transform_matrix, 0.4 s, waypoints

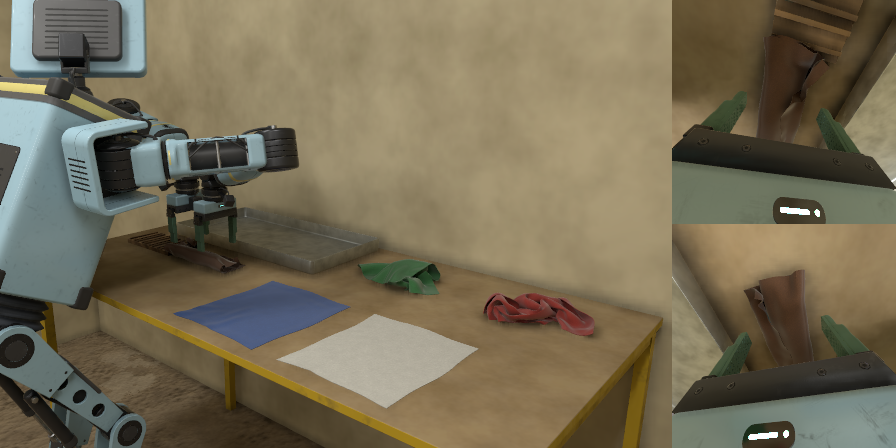R 400 -138 869, 0 -1 -100, -100 1 0, 98. L 398 -21 872, 1 -1 -100, 100 0 1, 98. Base. Camera -660 -1459 1366, 74 62 -26, 65 -76 1
right matrix: -0.005 -1.000 0.003 0.400 -1.000 0.005 -0.006 -0.138 0.006 -0.003 -1.000 0.869; gripper: 0.098
left matrix: 0.003 1.000 0.007 0.398 1.000 -0.003 -0.006 -0.021 -0.006 0.007 -1.000 0.872; gripper: 0.098
base: 0.000 0.000 0.000

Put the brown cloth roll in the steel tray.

right matrix: 0.008 -1.000 0.009 0.400 -1.000 -0.008 -0.002 -0.138 0.002 -0.009 -1.000 0.865
left matrix: 0.003 1.000 0.008 0.398 1.000 -0.003 -0.007 -0.021 -0.007 0.008 -1.000 0.868
